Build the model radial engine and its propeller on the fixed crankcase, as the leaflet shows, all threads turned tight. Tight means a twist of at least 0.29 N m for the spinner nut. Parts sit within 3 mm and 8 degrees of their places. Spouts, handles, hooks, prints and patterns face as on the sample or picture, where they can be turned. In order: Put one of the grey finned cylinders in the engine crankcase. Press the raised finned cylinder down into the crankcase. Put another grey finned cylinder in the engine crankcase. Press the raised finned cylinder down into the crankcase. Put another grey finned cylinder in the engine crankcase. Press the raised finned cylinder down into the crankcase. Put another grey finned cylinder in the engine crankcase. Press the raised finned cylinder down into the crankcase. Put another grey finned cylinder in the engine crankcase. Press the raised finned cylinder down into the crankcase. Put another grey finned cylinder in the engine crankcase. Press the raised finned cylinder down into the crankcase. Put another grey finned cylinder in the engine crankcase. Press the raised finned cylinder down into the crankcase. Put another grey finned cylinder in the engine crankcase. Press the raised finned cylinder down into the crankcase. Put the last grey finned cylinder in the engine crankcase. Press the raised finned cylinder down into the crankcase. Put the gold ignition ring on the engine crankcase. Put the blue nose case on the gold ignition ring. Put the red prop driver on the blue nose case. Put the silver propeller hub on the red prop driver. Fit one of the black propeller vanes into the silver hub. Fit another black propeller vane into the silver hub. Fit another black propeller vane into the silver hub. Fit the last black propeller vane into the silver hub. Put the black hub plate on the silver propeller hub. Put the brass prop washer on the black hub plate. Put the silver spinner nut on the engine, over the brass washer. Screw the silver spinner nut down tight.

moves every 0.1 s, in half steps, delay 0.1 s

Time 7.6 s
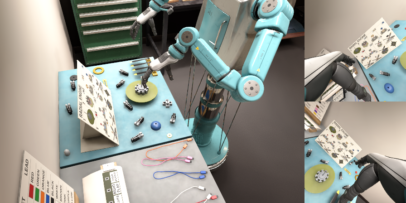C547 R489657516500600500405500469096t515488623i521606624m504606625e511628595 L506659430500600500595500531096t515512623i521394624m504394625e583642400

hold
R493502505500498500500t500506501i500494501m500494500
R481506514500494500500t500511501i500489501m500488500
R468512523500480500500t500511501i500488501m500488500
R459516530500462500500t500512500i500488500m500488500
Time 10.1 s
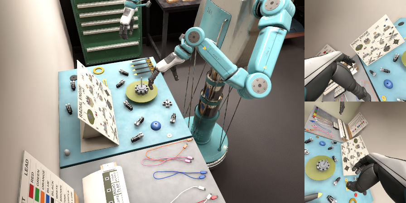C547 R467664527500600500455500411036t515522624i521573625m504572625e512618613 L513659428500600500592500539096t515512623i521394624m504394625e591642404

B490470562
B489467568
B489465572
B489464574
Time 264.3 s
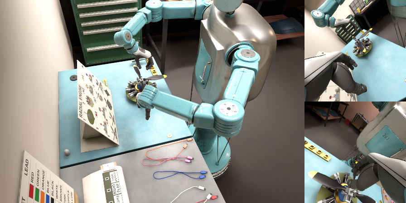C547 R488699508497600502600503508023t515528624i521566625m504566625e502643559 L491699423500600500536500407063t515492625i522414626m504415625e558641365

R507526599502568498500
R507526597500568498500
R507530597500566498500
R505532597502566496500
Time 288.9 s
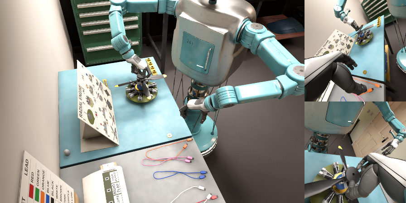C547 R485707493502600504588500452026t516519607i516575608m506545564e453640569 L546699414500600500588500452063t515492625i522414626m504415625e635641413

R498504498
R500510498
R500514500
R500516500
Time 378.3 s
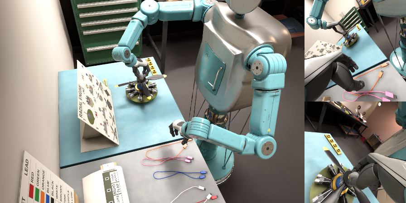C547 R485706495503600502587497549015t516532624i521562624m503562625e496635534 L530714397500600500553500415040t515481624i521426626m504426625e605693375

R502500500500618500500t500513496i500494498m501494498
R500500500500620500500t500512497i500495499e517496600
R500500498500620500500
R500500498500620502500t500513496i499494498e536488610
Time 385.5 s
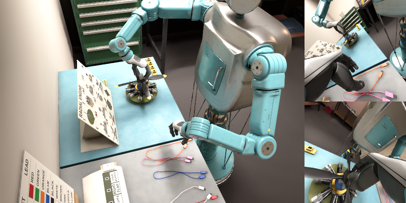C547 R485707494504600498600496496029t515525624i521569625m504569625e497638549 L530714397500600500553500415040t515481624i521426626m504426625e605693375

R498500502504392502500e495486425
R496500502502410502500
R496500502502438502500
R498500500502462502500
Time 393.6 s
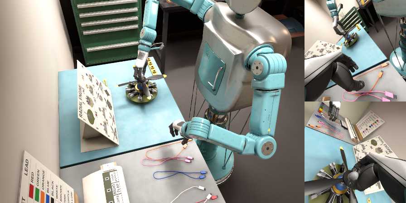C547 R485707494498600497459497409029t515525625i521568625m504569625e509616574 L530714397500600500553500415040t515481624i521426626m504426625e605693375

R500502502500474498500e498500498
R498500500500470500500
R500500498500462502500
R502500498500452500500e507582535
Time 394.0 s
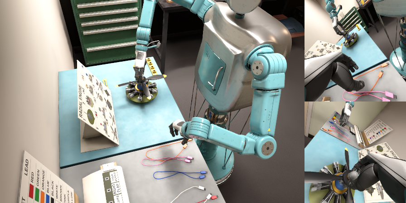C547 R485707494499600498477497403029t515525625i521568625m504569625e508615573 L530714397500600500553500415040t515481624i521426626m504426625e605693375

R502500502500448500500e507588531
R500500504498446500500
R498500502500436500500
R498500500500412500500
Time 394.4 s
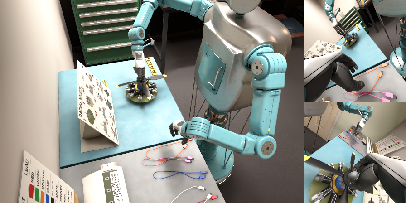C547 R485707495500600497513497401029t515525625i521568625m504569625e508631577 L530714397500600500553500415040t515481624i521426626m504426625e605693375

R498500500500390500500e457524420
R500500498500380500500
R500498498500378500500e460510390
R500500500502378500500
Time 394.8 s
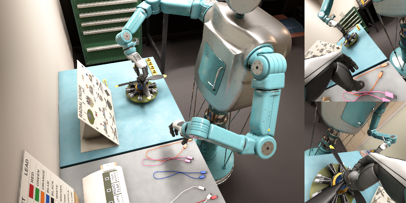C547 R485707494502600498576497436029t515525625i521568625m504569625e501637563 L530715397500600500553500415040t515481624i521426626m504426625e605693375

R498500500502378502500e477494387
R498502500502380502500e486484396
R496500502502386502500
R496500502502400502500
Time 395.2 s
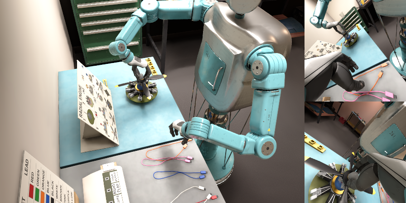C547 R485707494504600499598497518029t515525625i521568625m504569625e496636541 L530714397500600500553500415040t515481624i521426626m504426625e605693375

R498500502502422502500e500486462
R498498500502450502500
R498498500502472502500
hold
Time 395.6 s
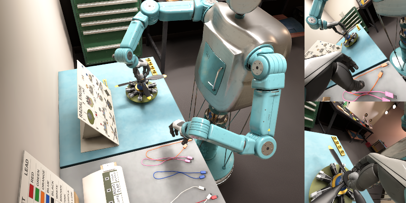C547 R485707494503600502573497569029t515525625i521568625m504569625e496634532 L530715397500600500553500415040t515481624i521426626m504426625e605693375

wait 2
R500500500500500500500
Rt500502500i500498500m500498500
Rt500506500i500495500m500495500
Rm500495500
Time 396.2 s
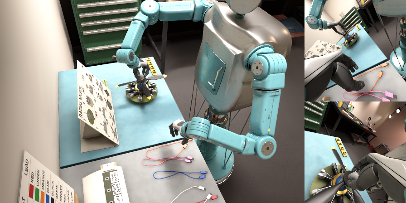C547 R485707494502600502569497572027t515526625i521567625m504568625e496634531 L530714397500600500553500415040t515481624i521426626m504426625e605693375

Rt500502500i500499500m500499500
Rt501513496i499492497m501496498
Rt502521493i499487496m501494497
Rt501518494i499489497
R502500500500508500500t501520493i500489496m500493498
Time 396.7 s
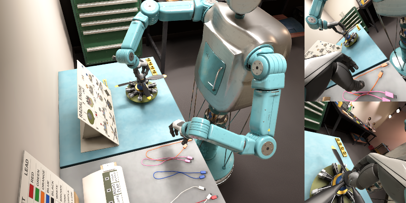C547 R484707494502600502569497572016t516532624i521562625m504564625e496634531 L530715397500600500553500415040t515481624i521426626m504426625e605693375

R502500500500518500500i500489496
R502500500500540500500t502521493i499488496m500493498
R502500502500564500500t502523491i499487495m500492497e499508528
R502500500500588500500t502522492i499488496m500493497
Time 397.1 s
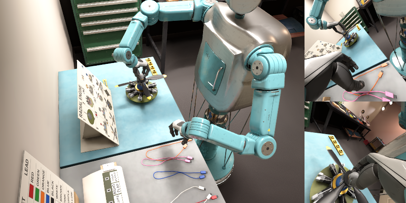C547 R485707495502600502583497556016t516532624i521561625m504563625e496635533 L530714397500600500553500415040t515481624i521426626m504426625e605693375

R502500500500608500500t502520493i499489496e504506569
R502500500498618500500t501519494i499490497
R502500500500620500500t501518494m501494498e516498602
R500500498500620500500t501517494i500490497
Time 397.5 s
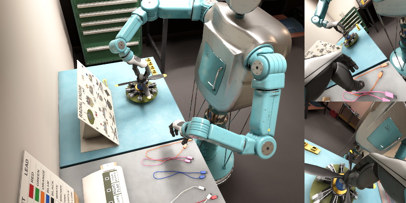C547 R485707495503600499598497481015t516532624i521562625m504563625e497636546 L530714397500600500553500415040t515481624i521426626m504426625e605693375

R500502498500620500500t501515495i500491497e536488610
R500502498500620502500m500495498
R498502498500618502500t500514495i499492497e544472589
R498500498498596500500
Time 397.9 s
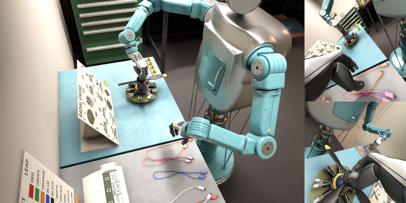C547 R486707495501600499548498412016t516532624i522562625m504564625e503634569 L531714397500600500553500415040t515481624i521426626m504426625e605693375

R496500498498568500500t500515495i499491497m500494498
R496502498500552502500t501518494i499489497m500493498e512468517
R496500500500546502500t502520493i499488496m500493497
R494500499500546502500
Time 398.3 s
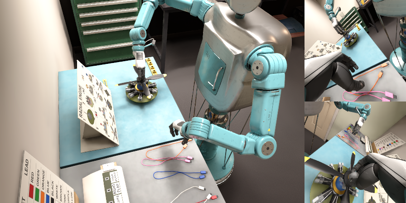C547 R486707494500600497500497400016t516532624i521561625m504563625e509628578 L531715397500600500553500415040t515481624i521426626m504426625e605693375

R494502499500544500500i499489496e499458490
R496500500500540500500t501519494m500494498e502490504
R498500500502540500500
R496502500502540502500e510546521
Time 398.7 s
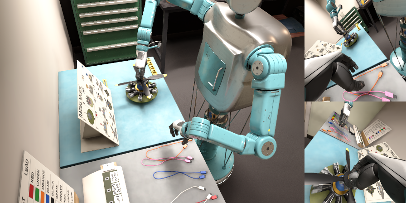C547 R486707494500600497469497405015t516532624i521561625m504563625e510622578 L531715397500600500553500415040t515481624i521426626m504426625e605693375

R494502499500542502500t501517494i499491497
R494500501500542500500t501516494i499492497m501495498
R496502502502558500500t501515495i499493498
R494502501502582500500
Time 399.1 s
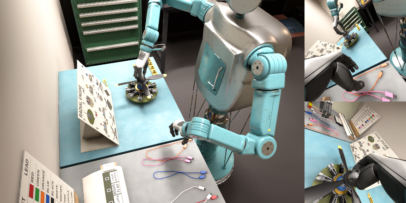C547 R486707494499600497442497419016t515532624i521561625m504564625e511630581 L531714397500600500553500415040t515481624i521426626m504426625e605693375

R494500501500602502500t502518494i499490497m500493498e469534451
R494500501500614502500
R492502501502622502500e448532397
R494502503502624500500t502518494i500491497e453532383
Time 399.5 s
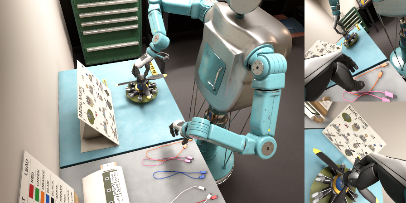C547 R486707493497600498402497480016t515531624i521561625m504563625e506638572 L531714397500600500553500415040t515481624i521426626m504426625e605693375

R496500504502616500500t503517495i500493498m500495498
R496500504504600500500t506516495i499494498e475506407
R497500506504578500500t508514496i498496498m500496498e481476424
R497500506504552500500t510513497i498497499e489470449
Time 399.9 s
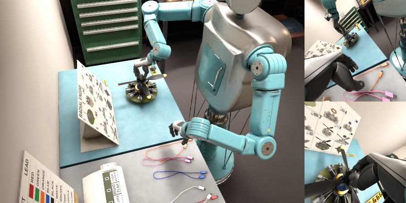C547 R485707493497600500416497554016t510531624i522559624m504563625e498643551 L530714397500600500553500415040t515481624i521426626m504426625e605693375

R499500508502530498500i499498499e495476471
R501500508502514498500t505514496i499496499m501495498e497486488
Rt500514496e499494494
Ri499494498
